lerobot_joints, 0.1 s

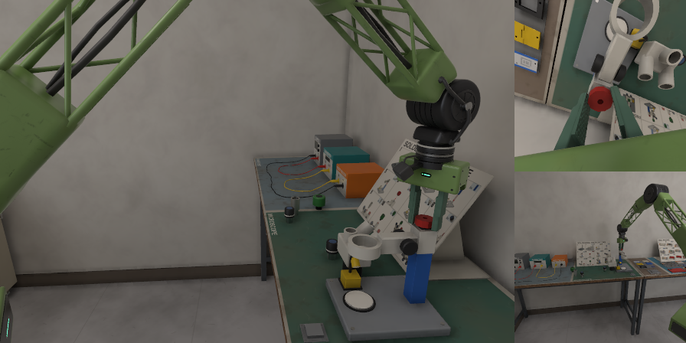R joints 13 41 89 0 50 158, 912 -192 193, 1 0 -100, -15 99 0, 35. Torso joints 641. Base. Camera 307 -531 498, 51 81 -29, 84 -54 -2
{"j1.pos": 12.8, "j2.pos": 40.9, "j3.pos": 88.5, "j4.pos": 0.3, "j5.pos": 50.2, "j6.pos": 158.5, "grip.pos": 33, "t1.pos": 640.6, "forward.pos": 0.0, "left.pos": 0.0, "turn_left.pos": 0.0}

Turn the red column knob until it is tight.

{"j1.pos": 12.8, "j2.pos": 41.0, "j3.pos": 88.5, "j4.pos": 0.3, "j5.pos": 50.2, "j6.pos": 160.6, "grip.pos": 21, "t1.pos": 640.6, "forward.pos": 0.0, "left.pos": 0.0, "turn_left.pos": 0.0}
